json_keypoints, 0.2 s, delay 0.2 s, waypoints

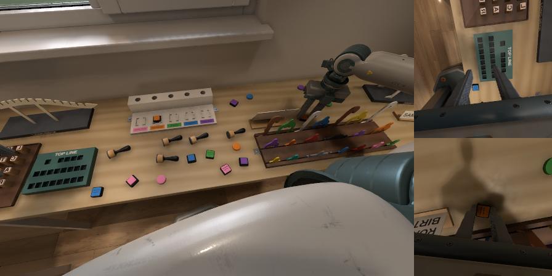R 378 -576 16, 1 0 -100, -54 -84 0, 31. L 441 399 187, 0 0 -100, 98 -17 0, 50. Base. Camera 117 -25 548, 49 -19 -85, -35 -94 0
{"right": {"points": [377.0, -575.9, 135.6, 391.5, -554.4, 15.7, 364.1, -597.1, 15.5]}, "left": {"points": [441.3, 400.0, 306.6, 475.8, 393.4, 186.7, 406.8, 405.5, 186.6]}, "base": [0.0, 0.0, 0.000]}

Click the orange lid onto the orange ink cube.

{"right": {"points": [378.7, -573.5, 211.4, 391.6, -557.9, 91.4, 366.6, -590.1, 91.4]}, "left": {"points": [440.8, 399.7, 306.6, 475.7, 393.0, 186.7, 406.8, 406.1, 186.4]}}
